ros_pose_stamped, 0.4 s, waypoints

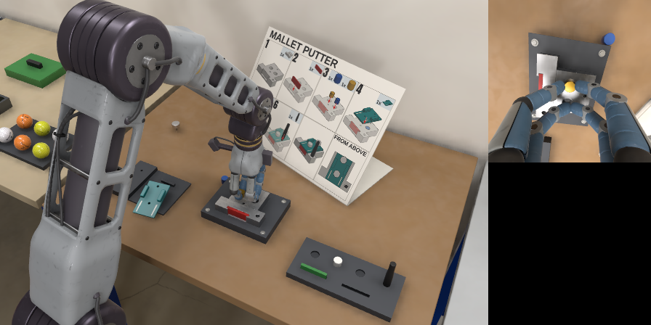R 786 -50 56, 0 1 -100, 99 17 0, 13, tips 18 -13 146, 18 15 146, -18 8 143, -18 -5 143. Base. Camera 108 -421 842, 65 36 -67, 48 -88 -1
pose: {position: {x: 0.7858, y: -0.0496, z: 0.0561}, orientation: {x: -0.644, y: -0.765, z: -0.002, w: 0.002}}
gripper: {position: 0.0128}
thumb: {thumb_x: 0.0184, thumb_y: -0.0134, thumb_z: 0.1465}
index: {index_x: 0.0184, index_y: 0.0154, index_z: 0.1462}
middle: {middle_x: -0.0184, middle_y: 0.0076, middle_z: 0.1435}
ring: {ring_x: -0.0184, ring_y: -0.0048, ring_z: 0.1433}
base: {forward: 0.0000, left: 0.0000, turn_left: 0.000}

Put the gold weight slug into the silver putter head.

pose: {position: {x: 0.7858, y: -0.0496, z: 0.0551}, orientation: {x: -0.644, y: -0.765, z: -0.002, w: 0.002}}
gripper: {position: 0.0149}
thumb: {thumb_x: 0.0184, thumb_y: -0.0146, thumb_z: 0.1465}
index: {index_x: 0.0184, index_y: 0.0165, index_z: 0.1462}
middle: {middle_x: -0.0184, middle_y: 0.0086, middle_z: 0.1435}
ring: {ring_x: -0.0184, ring_y: -0.0059, ring_z: 0.1434}
base: {forward: 0.0000, left: -0.0001, turn_left: 0.000}
